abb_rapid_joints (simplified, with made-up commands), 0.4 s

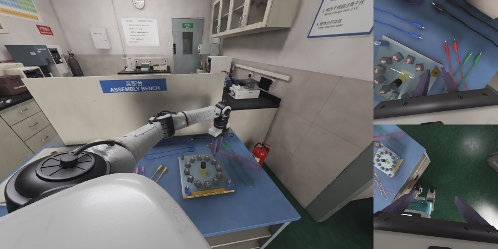R joints 150 32 -101 85 -39 115 -120, 335 -164 525, 0 0 -100, 0 -100 0, 128. L joints 68 42 -63 56 -110 91 107, 578 406 66, 0 0 -100, 99 13 0, 37. Torso joints 404. Base. Head 54 32. Camera 123 72 575, 50 68 -53, 81 -59 0
T_ROB_R: MoveAbsJ [149.9,31.7,-100.7,84.8,-39.4,114.8,-120.2], v10, fine, tool0;
T_ROB_R: g_MoveTo 128.0;
T_ROB_L: MoveAbsJ [68.2,42.1,-62.6,55.6,-110.4,90.7,106.8], v10, fine, tool0;
T_ROB_L: g_MoveTo 36.7;
Set_torso [403.9];
Set_base [0.0,0.0,0.0];
Set_head [53.7,32.0];

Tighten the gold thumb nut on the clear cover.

T_ROB_L: MoveAbsJ [66.7,41.9,-59.7,56.1,-112.3,91.4,145.8], v30, fine, tool0;
T_ROB_L: g_MoveTo 0.0;
